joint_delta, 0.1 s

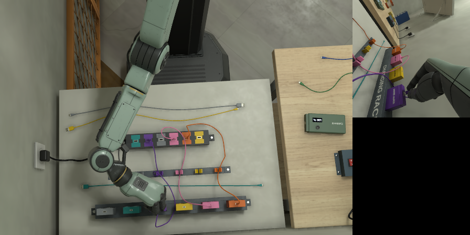R joints 29 28 57 66 -75 -120, 719 -110 972, 58 17 -80, 26 89 38, 0, tips 12 49 149, 22 65 151, 8 53 78, -13 51 69. Torso joints 816. Base. Camera 686 -52 2269, -20 1 -98, 5 100 0

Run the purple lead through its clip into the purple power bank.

R503513472506488478501t508509498i502489497m500500501r500500500 B500500500
